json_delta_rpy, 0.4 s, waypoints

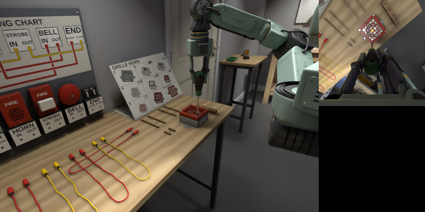R 587 -42 234, 0 0 -100, -51 -86 0, 31. Base. Camera 130 483 449, 73 -52 -44, -60 -80 -6

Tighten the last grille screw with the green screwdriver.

{"arm": {"position": {"x": -1.9, "y": 2.0, "z": 0.6}, "rotation": {"roll": 0.0, "pitch": -0.2, "yaw": 55.4}, "grip": 0.18}, "base": {"forward": -0.2, "left": 0.3, "turn_left": 0.0}}
